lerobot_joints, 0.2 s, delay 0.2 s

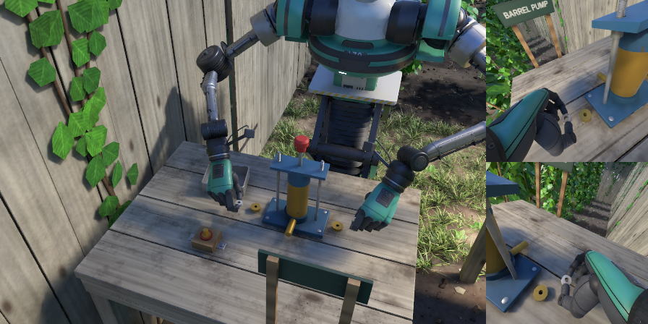R joints 35 54 -44 94 65 -44 24, 539 -211 39, -6 37 -93, 99 15 -1, 6, tips 18 32 106, 18 62 108, 7 44 63, -10 43 56, -22 42 51. L joints 63 54 -84 106 -136 38 -114, 497 99 38, -7 -37 -93, -99 14 2, 6, tips 18 -32 106, 18 -61 108, 6 -44 66, -10 -42 59, -21 -41 54. Torso joints 272. Base. Camera 1278 115 833, -72 -30 -62, -36 93 -3
{"right_j1.pos": 35.1, "right_j2.pos": 53.6, "right_j3.pos": -43.6, "right_j4.pos": 94.5, "right_j5.pos": 65.0, "right_j6.pos": -43.8, "right_j7.pos": 23.8, "right_grip.pos": 7, "right_thumb_x.pos": 17.8, "right_thumb_y.pos": 31.6, "right_thumb_z.pos": 106.3, "right_index_x.pos": 18.0, "right_index_y.pos": 61.6, "right_index_z.pos": 107.8, "right_middle_x.pos": 6.7, "right_middle_y.pos": 44.5, "right_middle_z.pos": 63.0, "right_ring_x.pos": -9.8, "right_ring_y.pos": 43.2, "right_ring_z.pos": 56.2, "right_little_x.pos": -21.6, "right_little_y.pos": 41.7, "right_little_z.pos": 51.0, "left_j1.pos": 62.6, "left_j2.pos": 54.1, "left_j3.pos": -84.1, "left_j4.pos": 106.3, "left_j5.pos": -135.7, "left_j6.pos": 37.6, "left_j7.pos": -113.8, "left_grip.pos": 7, "left_thumb_x.pos": 18.0, "left_thumb_y.pos": -31.5, "left_thumb_z.pos": 106.1, "left_index_x.pos": 18.2, "left_index_y.pos": -61.4, "left_index_z.pos": 107.6, "left_middle_x.pos": 6.5, "left_middle_y.pos": -44.3, "left_middle_z.pos": 65.9, "left_ring_x.pos": -10.0, "left_ring_y.pos": -42.2, "left_ring_z.pos": 59.0, "left_little_x.pos": -21.4, "left_little_y.pos": -40.7, "left_little_z.pos": 53.6, "t1.pos": 271.8, "forward.pos": 0.0, "left.pos": 0.0, "turn_left.pos": 0.0}

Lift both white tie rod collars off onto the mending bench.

{"right_j1.pos": 33.3, "right_j2.pos": 50.2, "right_j3.pos": -44.9, "right_j4.pos": 88.6, "right_j5.pos": 64.5, "right_j6.pos": -39.3, "right_j7.pos": 19.9, "right_grip.pos": 0, "right_thumb_x.pos": 17.8, "right_thumb_y.pos": 33.6, "right_thumb_z.pos": 105.3, "right_index_x.pos": 19.0, "right_index_y.pos": 58.6, "right_index_z.pos": 106.8, "right_middle_x.pos": 6.6, "right_middle_y.pos": 44.5, "right_middle_z.pos": 62.9, "right_ring_x.pos": -9.9, "right_ring_y.pos": 43.4, "right_ring_z.pos": 55.9, "right_little_x.pos": -21.2, "right_little_y.pos": 41.7, "right_little_z.pos": 50.9, "left_j1.pos": 58.5, "left_j2.pos": 51.5, "left_j3.pos": -84.8, "left_j4.pos": 101.3, "left_j5.pos": -140.3, "left_j6.pos": 33.4, "left_j7.pos": -112.5, "left_grip.pos": 0, "left_thumb_x.pos": 17.0, "left_thumb_y.pos": -32.5, "left_thumb_z.pos": 105.3, "left_index_x.pos": 18.1, "left_index_y.pos": -58.3, "left_index_z.pos": 105.8, "left_middle_x.pos": 6.5, "left_middle_y.pos": -45.3, "left_middle_z.pos": 63.9, "left_ring_x.pos": -10.0, "left_ring_y.pos": -43.1, "left_ring_z.pos": 56.2, "left_little_x.pos": -21.6, "left_little_y.pos": -42.0, "left_little_z.pos": 50.8, "t1.pos": 271.8, "forward.pos": -0.1, "left.pos": 0.0, "turn_left.pos": 0.0}
